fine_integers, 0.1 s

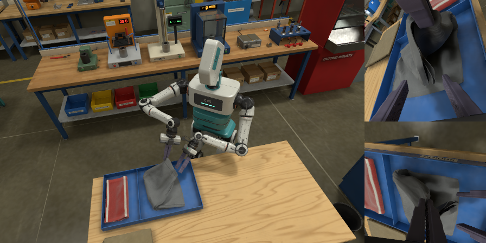R 530 -135 173, 46 -6 -88, -50 80 -32, 3. L 523 -45 93, 80 -20 -56, -53 -67 -52, 69. Base. Camera 1241 411 1386, -62 -35 -70, -45 89 -4
52952,-13478,17334,-8191,25596,-2862,325,52337,-4459,9337,-23382,11612,-13469,6921,0,0,0

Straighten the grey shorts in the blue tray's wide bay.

52936,-13478,17375,-8177,25586,-2878,0,52582,-4555,9092,-23375,11624,-13473,6921,2,1,-3
